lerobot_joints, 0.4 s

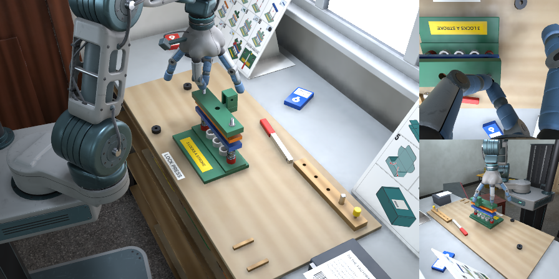R joints 43 -83 14 97 0 69 -15, 471 131 187, 0 0 -100, 57 82 0, 0, tips 0 -8 157, 97 0 156, 0 8 157, -97 0 156. Torso joints 539. Base. Camera 217 -793 826, 21 72 -66, 96 -29 -2
{"j1.pos": 43.3, "j2.pos": -83.4, "j3.pos": 14.1, "j4.pos": 96.5, "j5.pos": -0.1, "j6.pos": 69.3, "j7.pos": -14.9, "grip.pos": 0, "thumb_x.pos": 0.0, "thumb_y.pos": -7.7, "thumb_z.pos": 157.2, "index_x.pos": 97.4, "index_y.pos": 0.0, "index_z.pos": 155.6, "middle_x.pos": 0.0, "middle_y.pos": 7.5, "middle_z.pos": 157.5, "ring_x.pos": -97.2, "ring_y.pos": 0.0, "ring_z.pos": 156.1, "t1.pos": 539.0, "forward.pos": 0.0, "left.pos": 0.0, "turn_left.pos": 0.0}

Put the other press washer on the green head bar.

{"j1.pos": 43.4, "j2.pos": -83.4, "j3.pos": 14.2, "j4.pos": 96.6, "j5.pos": -0.1, "j6.pos": 69.1, "j7.pos": -14.9, "grip.pos": 7, "thumb_x.pos": 0.0, "thumb_y.pos": -16.5, "thumb_z.pos": 157.4, "index_x.pos": 118.8, "index_y.pos": 0.0, "index_z.pos": 142.5, "middle_x.pos": 0.0, "middle_y.pos": 16.5, "middle_z.pos": 157.6, "ring_x.pos": -121.0, "ring_y.pos": 0.0, "ring_z.pos": 140.8, "t1.pos": 539.0, "forward.pos": 0.0, "left.pos": 0.0, "turn_left.pos": 0.0}
